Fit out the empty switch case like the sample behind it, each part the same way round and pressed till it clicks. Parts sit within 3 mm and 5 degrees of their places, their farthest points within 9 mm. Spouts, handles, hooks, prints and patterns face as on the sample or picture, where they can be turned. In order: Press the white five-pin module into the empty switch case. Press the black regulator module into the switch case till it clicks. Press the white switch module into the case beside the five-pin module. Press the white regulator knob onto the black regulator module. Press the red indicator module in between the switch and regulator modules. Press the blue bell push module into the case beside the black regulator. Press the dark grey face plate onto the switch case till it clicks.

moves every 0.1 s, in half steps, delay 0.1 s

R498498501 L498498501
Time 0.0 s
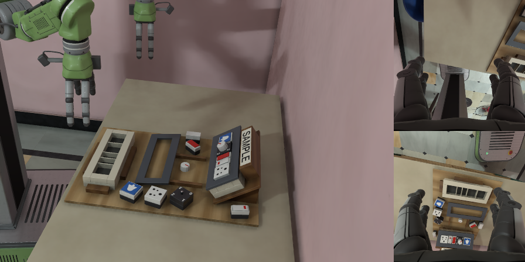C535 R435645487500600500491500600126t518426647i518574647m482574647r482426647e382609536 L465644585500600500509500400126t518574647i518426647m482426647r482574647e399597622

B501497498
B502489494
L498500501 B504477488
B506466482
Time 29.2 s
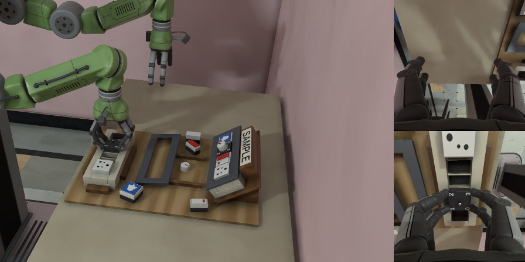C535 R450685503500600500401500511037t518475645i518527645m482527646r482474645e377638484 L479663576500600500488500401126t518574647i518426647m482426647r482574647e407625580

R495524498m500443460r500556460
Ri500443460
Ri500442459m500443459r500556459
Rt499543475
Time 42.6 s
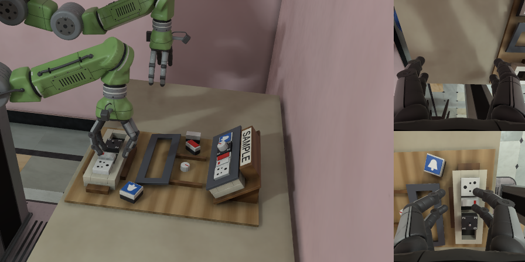C535 R454676484499597476401502512051t518466646i518534647m482533647r482467647e381632485 L479663576500600500488500401126t518574647i518426647m482426647r482574647e407625580

R499510498
R496510500
R495510498
R492518498
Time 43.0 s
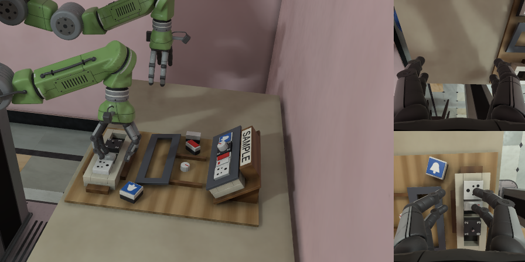C535 R455678483499596472401502512051t518467646i518534647m482533646r482467647e382633485 L479663576500600500488500401126t518574647i518426647m482426647r482574647e407625580

R491522496
R489526497
R489530497
R490532494m500503503
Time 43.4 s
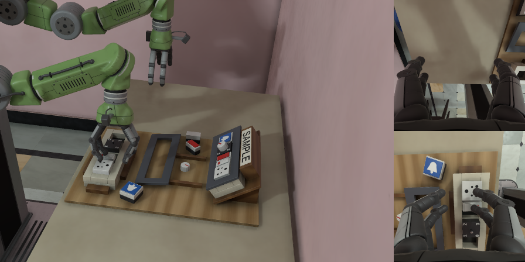C535 R454680483499596473401502512051t518467646i518534647m482531644r482467647e381634485 L479663576500600500488500401126t518574647i518426647m482426647r482574647e407625580

R490534494m500505505
Rm500509506
Rm500510506
Rm500512507
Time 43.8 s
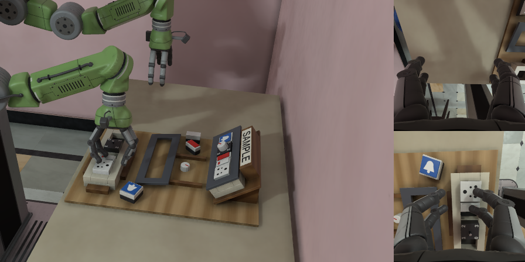C535 R453682483499597474401502512051t518467646i518534647m482526643r482467647e380635485 L479663576500600500488500401126t518574647i518426647m482426647r482574647e407625580

Rm500514507
R497522495m500516507
R501510497m500517507
R509496500495502498500m500518507
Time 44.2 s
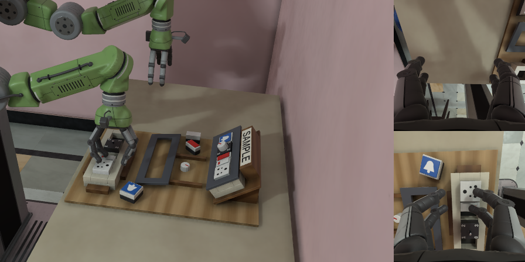C535 R453681483498597474401502512051t518467646i518534647m482527644r482467647e380635485 L479663576500600500488500401126t518574647i518426647m482426647r482574647e407626580

R521490500497514499500m500519505
R534488504501528497500
R560490510507554496500
R587492516512576493500t500502500i500497500m500516496r500503500e605482508
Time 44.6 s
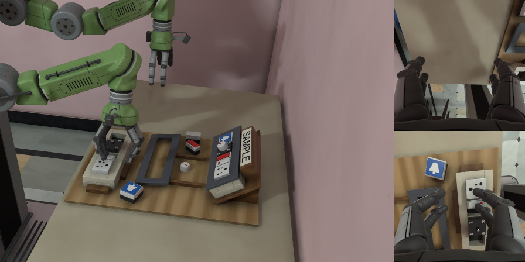C535 R458679483495597474402501522051t518467646i518534647m482544651r482467647e386634486 L479663576500600500488500401126t518574647i518426647m482426647r482574647e407626580

R604494518513590491500t500504500i500495500m500505496r500505500
R611498519514596488500t500504500i500495500m500501497r500505500e612490500 Le500498500
R613498518512598484500t500505500i500495500m500493498r500505500
R608498518511596483500t500504500i500495500m500490499r500504500
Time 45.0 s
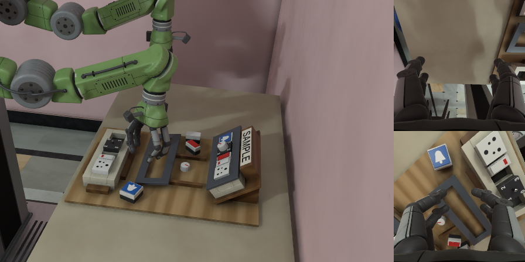C535 R478679487488599488432501573044t518470646i518530647m482551647r482471647e409631487 L479663576500600500488500401126t518574647i518426647m482426647r482574647e407625580

R604504518507594480500t500504500m500488500
R596512516506588481500m500488500
R572518515503568485500m500488500
R547518511500544488500m500488500
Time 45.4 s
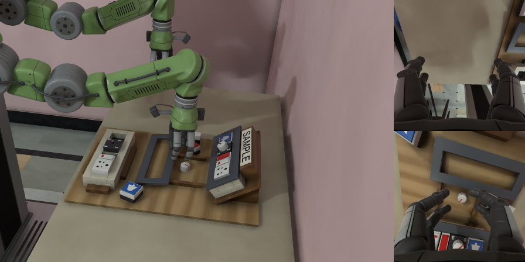C535 R500680491495600498492501600035t518475646i518525647m482539647r482475647e427633487 L479663576500600500488500401126t518574647i518426647m482426647r482574647e406625580

R522512506501522493500i500498500m500499500r500502500
Rt500507498i500489497m500493498r500511497
Rt500500501i500501500m500498500r500500501
Rt500499501i500503501m500496501r500497501
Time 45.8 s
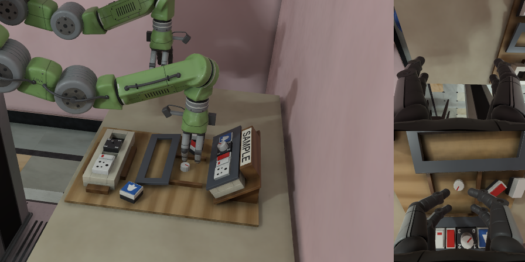C535 R507683493499600500513501599030t518477646i518522646m482531646r482478646e431634488 L479663576500600500488500401126t518574647i518426647m482426647r482574647e406625580

Rm500497501
hold
hold
hold
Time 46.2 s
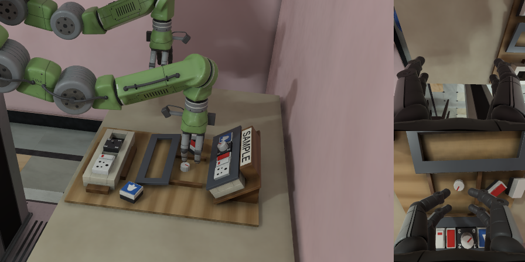C535 R507683493499600500513500599033t518476647i518525647m482526647r482475647e431634488 L479663576500600500488500401126t518574647i518426647m482426647r482574647e406625580

R497510499m500499500
R497524499501498497500
R497532499
R497534499
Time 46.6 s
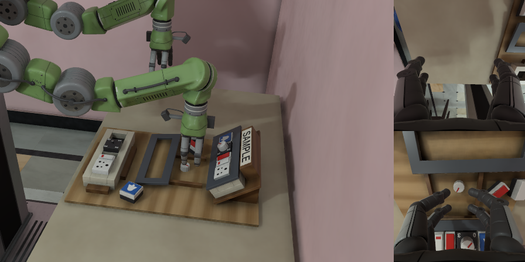C535 R507686493500600500512500599033t518476647i518525647m482525647r482475647e430635488 L479663576500600500488500401126t518574647i518426647m482426647r482574647e406625580

R497530499
R497524499
R499516498
R497512499t500504500i500496500m500497500r500504500
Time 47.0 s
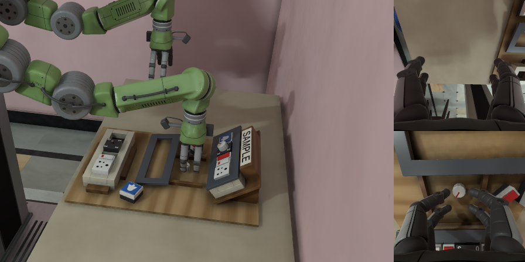C535 R506692493500600500512500599033t518476647i518525647m482525647r482475647e429638487 L479663576500600500488500401126t518574647i518426647m482426647r482574647e406625580

Rt500506500i500494500m500495500r500506500
Rt500506500m500495500
Rt500506500i500494500m500495500r500506500
Rt500501500i500499500m500495500r500506500
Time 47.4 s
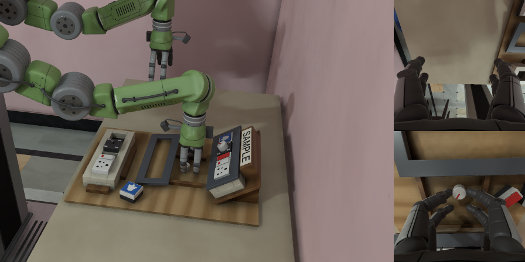C535 R506693493500600500512500599024t518481647i518520647m482520647r482481647e429638487 L479663576500600500488500401126t518574647i518426647m482426647r482574647e406625580

Ri500499499m500495500r500506499
Rt500500499m500495500r500506500
Rm500495500r500506500
Rm500495500r500505500
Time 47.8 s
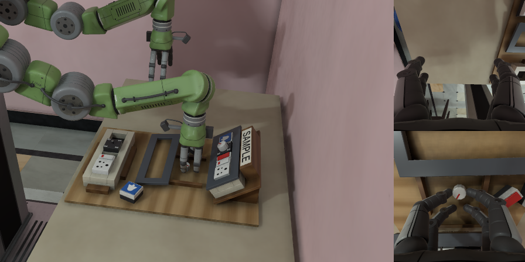C535 R506693493500600500512500599024t518481647i518521647m482515647r482487647e429638487 L479663576500600500488500401126t518574647i518426647m482426647r482574647e406625580

Rm500495500r500506500
Rm500495500r500506500
Rm500495500
Rm500494500
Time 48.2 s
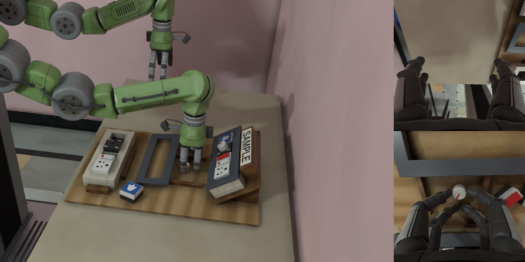C535 R506693493500600500512500599024t518481647i518521647m482509647r482494647e429638487 L479663576500600500488500401126t518574647i518426647m482426647r482574647e406625580

Rt500518492i500474488m500476486r500524485
Rt500534480i500453469m500457464r500544462
Rt500544468i500444450m500449443r500552441
R497496499500498500500i500445452m500450445r500551443
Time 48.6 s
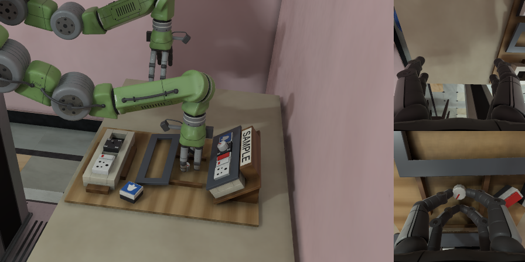C535 R506693493500600500512500599018t518483645i518518645m482505645r482496646e429638487 L479663576500600500488500401126t518574647i518426647m482426647r482574647e406625580

R496484500500496500500t500542470m500451447
R489466501500488500500r500551444
R472440506500464500500t500541471
R451422511500436500500
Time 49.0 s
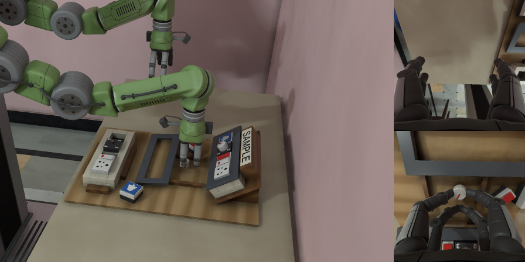C535 R505689493501600500505500600018t518484645i518518645m482504645r482496645e429638487 L479663576500600500488500401126t518574647i518426647m482426647r482574647e406625580

R433428514500412500500
R420450517499394503500
R414476518499386503500
R412492519499384503500
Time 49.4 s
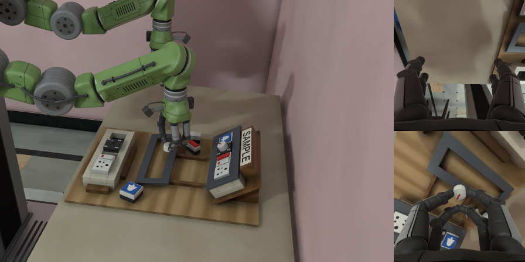C535 R491676496501600500444501583018t518484645i518518645m482504645r482496645e419636488 L479663576500600500488500401126t518574647i518426647m482426647r482574647e406625580

R412500519499384503500
R414500518499384503500e419482499 Le502502499
R414500518499384503500
R414500518498384501500
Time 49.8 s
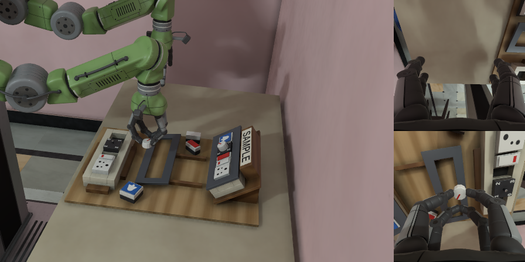C535 R474675499501600500401501515018t518484645i518518645m482504645r482496645e402634488 L479663576500600500488500401126t518574647i518426647m482426647r482574647e407625580

R412504519501386502500
R416500517501386502500e429504491
R418502518499390503500e433512491
R425506516498398501500e439512488
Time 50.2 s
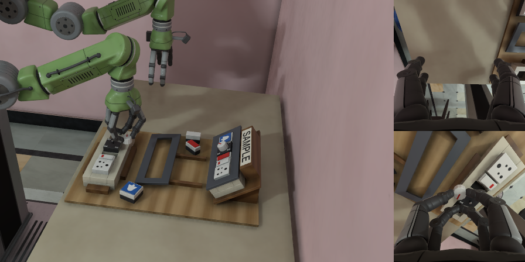C535 R456676503501600500422501438018t518484645i518518645m482504645r482496645e385633486 L479663576500600500488500401126t518574647i518426647m482426647r482574647e407625580

R442508511500422500500e453508489
R461512508501448502500e468508492
R480508504501474502500e487502498
Re497500499
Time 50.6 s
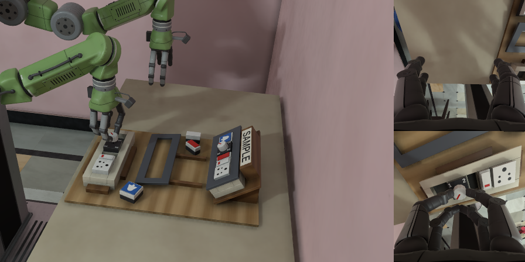C535 R446678505501600500461500408018t518484645i518518645m482504645r482496645e375635484 L479663576500600500488500401126t518574647i518426647m482426647r482574647e407626580

hold
hold
hold
hold
hold
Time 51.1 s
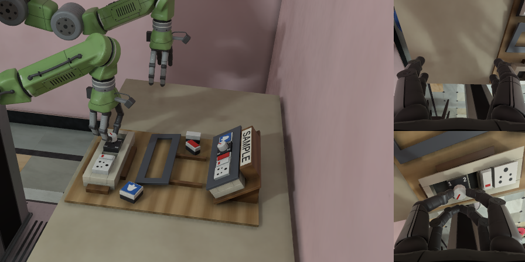C535 R445678505500600500463500407018t518484645i518518645m482504645r482496645e374635484 L479663576500600500488500401126t518574647i518426647m482426647r482574647e407626580

R498500501500502500500
R500502500500506500500
R500506500
R498508501
R498508501
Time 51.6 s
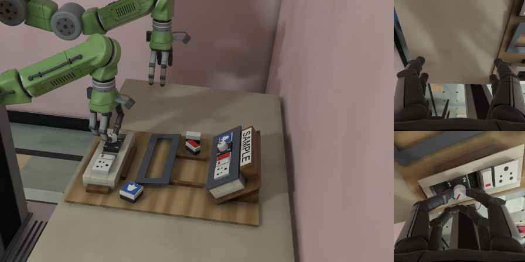C535 R446678505500600500460500408018t518484645i518518645m482504645r482496645e374635484 L479663576500600500488500401126t518574647i518426647m482426647r482574647e407626580

R498510501
R497512499
R497514499
R497514499
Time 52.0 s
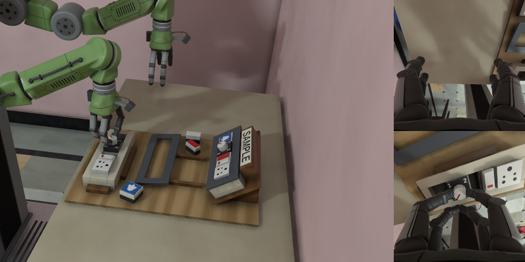C535 R446681505500600500460500408018t518484645i518518645m482504645r482496645e374637484 L479663576500600500488500401126t518574647i518426647m482426647r482574647e407626580

R495516498
R495522498
R495528498
hold
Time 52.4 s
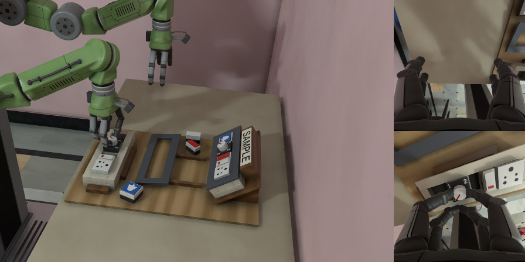C535 R446682505502600500460501408018t518485644i518518645m482504645r482496645e373638484 L479663576500600500488500401126t518574647i518426647m482426647r482574647e407626580

R492524498
hold
hold
R495516498t500523488i500466482m500468478r500533477
R496510497t500501500i500499501m500499500r500501500
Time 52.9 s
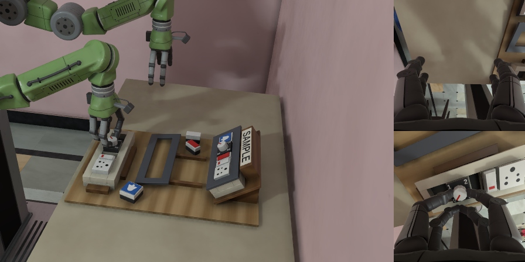C535 R446682505502600500460501408018t518484644i518518644m482504645r482496645e373638483 L479663576500600500488500401126t518574647i518426647m482426647r482574647e407626580

R497506499t500499500i500500501m500501500r500499500
R497500499t500499500i500501500r500499500
Rt500499500i500501500m500500499r500499499
R499498498t500498499i500501499m500501499r500499499
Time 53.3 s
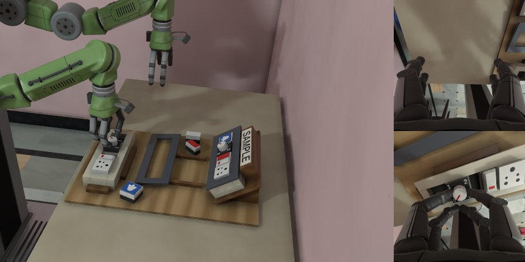C535 R446682505501600500460500408023t518482645i518521645m482507646r482493646e374638484 L479663576500600500488500401126t518574647i518426647m482426647r482574647e407626580

R503486501501498502500t500490501i500509501m500512500r500488500
R510470501501494502500t501481501i500517501m500523501r500477500
R534462504500480504500t501485502i500513502m500522502r500477501
R563466506502466508500t500494501i500506501m500515501e580466520
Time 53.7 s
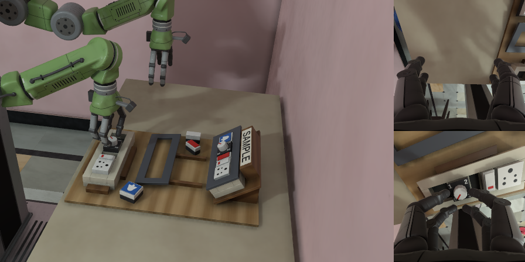C535 R447680505499600501462500408041t518471646i518528646m482517646r482483646e375636484 L479663576500600500488500401126t518574647i518426647m482426647r482574647e407626580

R592478509503452514500t500502500i500499500e612466525
R609492511502442517500t500504500i500497500
R611498512501438515500
R610498513501440513500
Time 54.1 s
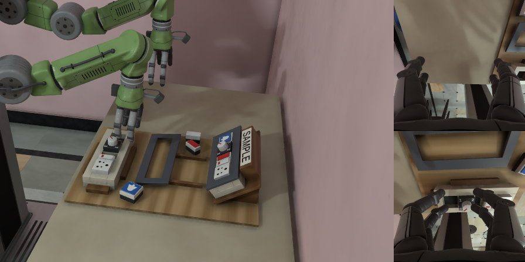C535 R463675507489599500492499400051t518467646i518534647m482532647r482468647e397628489 L479663576500600500488500401126t518574647i518426647m482426647r482574647e407625580

R605500513499442514500
R604502511496442514500
R597512510494446510500
R588524511495452507500
